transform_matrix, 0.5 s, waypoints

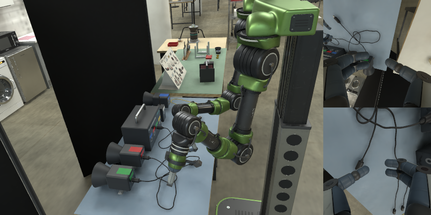R 401 106 109, 30 -2 -95, 91 -30 29, 32, tips 0 -25 130, 12 24 131, -12 24 131. L 363 469 292, 25 -26 -93, 8 97 -25, 32, tips 0 25 130, 12 -24 130, -12 -24 130. Base. Camera 165 1146 983, 26 -83 -49, -96 -24 -10
right matrix: 0.290 0.908 0.302 0.401 0.954 -0.299 -0.018 0.106 0.074 0.294 -0.953 0.109; gripper: 0.032; thumb: 0.000 -0.025 0.130; index: 0.012 0.024 0.131; middle: -0.012 0.024 0.131
left matrix: -0.964 0.085 0.251 0.363 0.017 0.965 -0.261 0.469 -0.264 -0.247 -0.932 0.292; gripper: 0.032; thumb: 0.000 0.025 0.130; index: 0.012 -0.024 0.130; middle: -0.012 -0.024 0.130
base: 0.000 0.000 0.000

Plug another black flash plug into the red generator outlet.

right matrix: 0.770 0.624 -0.130 0.355 0.606 -0.780 -0.155 0.093 -0.198 0.041 -0.979 0.042; index: 0.012 0.024 0.130; middle: -0.012 0.024 0.130
left matrix: -0.964 0.085 0.251 0.363 0.017 0.965 -0.261 0.469 -0.264 -0.248 -0.932 0.292; middle: -0.012 -0.023 0.131
